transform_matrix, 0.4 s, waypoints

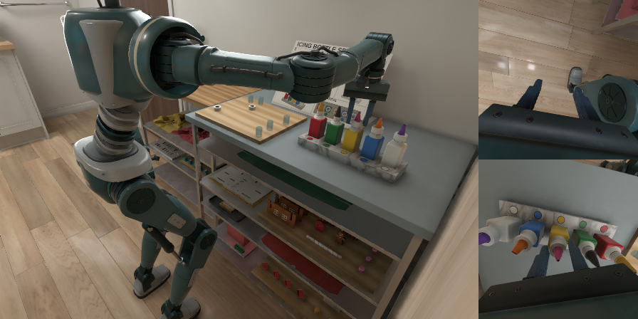R 474 -519 986, -1 0 -100, -40 92 0, 37. L 144 290 462, -1 0 -100, -1 -100 0, 61. Base. Camera -311 -790 1309, 61 59 -53, 70 -71 1
right matrix: -0.915 -0.403 -0.006 0.474 -0.403 0.915 0.000 -0.519 0.006 0.002 -1.000 0.986; gripper: 0.037
left matrix: 1.000 -0.008 -0.012 0.144 -0.008 -1.000 -0.005 0.290 -0.012 0.005 -1.000 0.462; gripper: 0.061
base: 0.000 0.000 0.000

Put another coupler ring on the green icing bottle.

right matrix: -0.856 -0.517 -0.004 0.478 -0.517 0.856 0.000 -0.501 0.004 0.002 -1.000 1.033
